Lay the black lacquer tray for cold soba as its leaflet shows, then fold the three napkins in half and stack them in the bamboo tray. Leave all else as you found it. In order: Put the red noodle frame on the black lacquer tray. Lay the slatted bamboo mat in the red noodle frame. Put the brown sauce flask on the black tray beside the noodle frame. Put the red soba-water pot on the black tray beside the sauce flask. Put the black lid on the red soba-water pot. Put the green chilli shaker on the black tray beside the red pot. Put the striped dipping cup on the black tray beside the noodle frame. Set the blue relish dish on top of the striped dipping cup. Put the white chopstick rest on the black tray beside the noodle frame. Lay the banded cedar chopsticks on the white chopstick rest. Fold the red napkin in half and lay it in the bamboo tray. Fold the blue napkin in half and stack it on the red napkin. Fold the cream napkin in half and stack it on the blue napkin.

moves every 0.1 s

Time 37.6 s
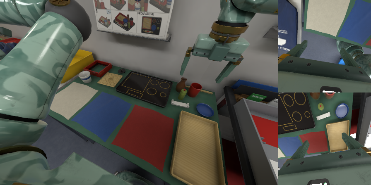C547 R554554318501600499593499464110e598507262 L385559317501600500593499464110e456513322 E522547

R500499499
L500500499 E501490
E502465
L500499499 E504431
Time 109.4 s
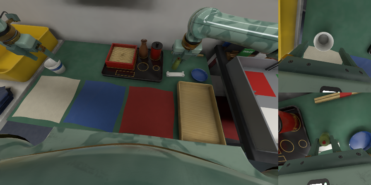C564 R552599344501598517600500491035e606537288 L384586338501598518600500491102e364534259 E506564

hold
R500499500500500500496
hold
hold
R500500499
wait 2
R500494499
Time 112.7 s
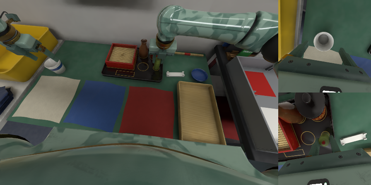C564 R525597343501598517600500491033e587535299 L384586338501598518600500491102e364534259 E506564

R500502500
R500502500
R500499499
hold
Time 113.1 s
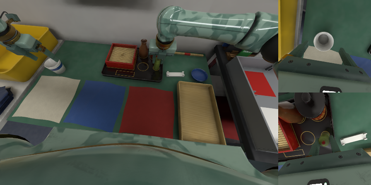C564 R524597343502598517600500491033e587535299 L384586338501598518600500491102e364534259 E506564

hold
hold
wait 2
R500500500500500500510
R500500500500500500507
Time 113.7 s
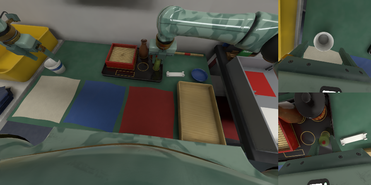C564 R525597343502598517600500491043e587535299 L384586338501598518600500491102e364534259 E506564

hold
hold
R500499499500500500508
hold
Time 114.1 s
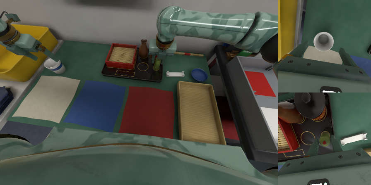C564 R524597343502598517600500491048e587535299 L384586338501598518600500491102e364534259 E506564

hold
hold
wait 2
R501493499 L500500500
R501485497500500500503 L500501500
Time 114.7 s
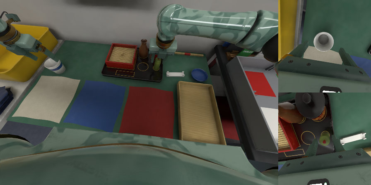C564 R525595343502598517600500491048e587534299 L383586338501598518600500491102e364534259 E506564

R502473494 L499503500
R506467491500500500510 L499505501500500500497
R519475490 L499505501
R532488489499501500509 L499505501
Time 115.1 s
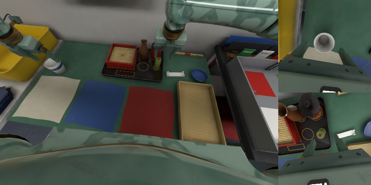C564 R530585340501598517600500491070e592527297 L383589339502598517600500491099e364534259 E506564

R539498489 L500504501
R541502489499500500509 L500504502
R540503489 L499505501
R540503489499500500510 L499505501
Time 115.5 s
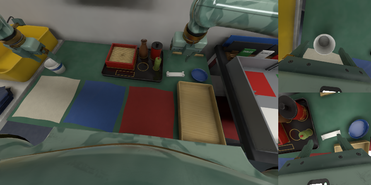C564 R547585335501599516600501491089e606528288 L383591340502598517600500491099e364535260 E506564

R540503489 L499505501500500500497
R541504490499500499509 L500505501
R540504490 L500505500
R540504489499501500508 L500505500
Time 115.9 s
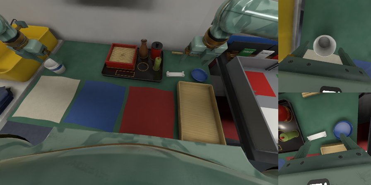C564 R565587331501599516600500491106e618530277 L383593340502599517600500491096e364535260 E506564

R539506490499501500500 L500505500
R537511492 L500505500
R530517494 L500505501
R523519497 L500504501
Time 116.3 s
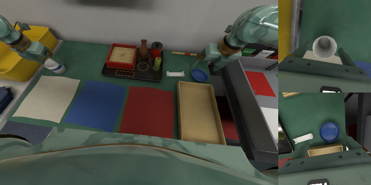C564 R579593328501599515600500490106e626533266 L383596341502599517600500491096e364536261 E506564

R516515498 L500503500
R509509499
R504504499
hold
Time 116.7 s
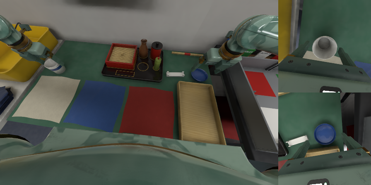C564 R583597327501599515600500490106e628536264 L383596341502598517600500491096e364536261 E506564

hold
hold
L500500499500500500496
hold
L500499500500500500496
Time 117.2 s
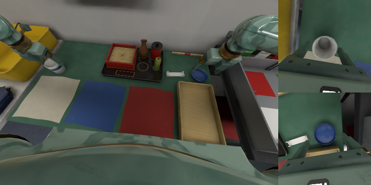C564 R583597327501599515600500490106e628536264 L383597341502598517600500491092e364536261 E506564

L500499500
L500499500500500500496
hold
L500500499500500500496
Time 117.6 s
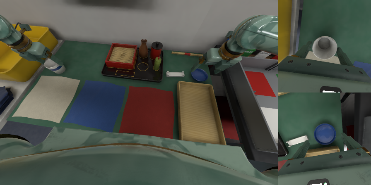C564 R583597327501599515600500490106e628536264 L383596341502599517600500491084e364536261 E506564

hold
L500500499500500500496
L500499500
L499499500500500500496
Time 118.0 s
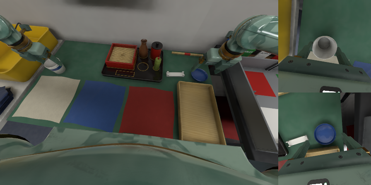C564 R583597327501599515600500490106e628536264 L383596341502599517600500491076e364536261 E506564

hold
L500499500500500500496
hold
hold
hold
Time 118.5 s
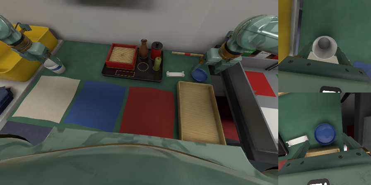C564 R583597327501599515600500490106e628536264 L383596341502599517600500491075e364536261 E506564

L501492499
L502483499
L505471499
L510463499
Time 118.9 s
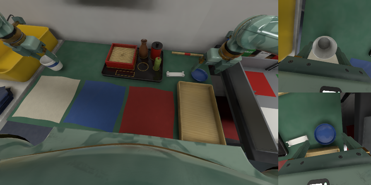C564 R583597327501599515600500490106e628536264 L384588340502599517600500491075e364535261 E506564

L523469499
L536481500
L542491500
L543496499
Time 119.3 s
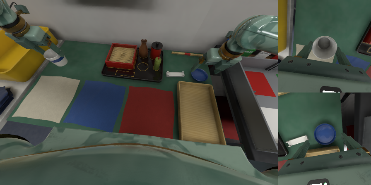C564 R583597327501599514600500490106e628536264 L399581340501599517600500491075e366534265 E506564

L543497499
L543498499
L544498499e511496522
L545498499e514494525
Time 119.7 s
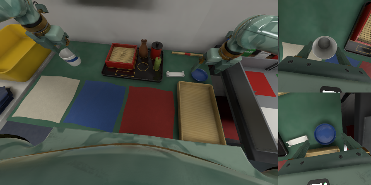C564 R583596327501599514600500490106e628535264 L418580340501598517600500491075e370533274 E506564

L544498498
L543498498
L542498499
L542498499
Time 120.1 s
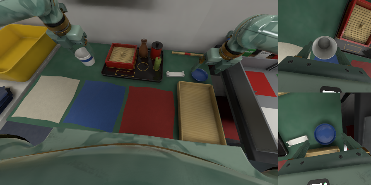C564 R583596327501599515600500490106e628535263 L436579340501598517600500491075e377531285 E506564

L544498499500500500500
L545498499
L544498499
L543498499
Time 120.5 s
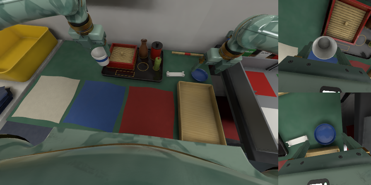C564 R583596327501599514600500490106e628535263 L455579340501599517600500491075e388529297 E506564

L543498500
L543499501
L543499503
L543499504
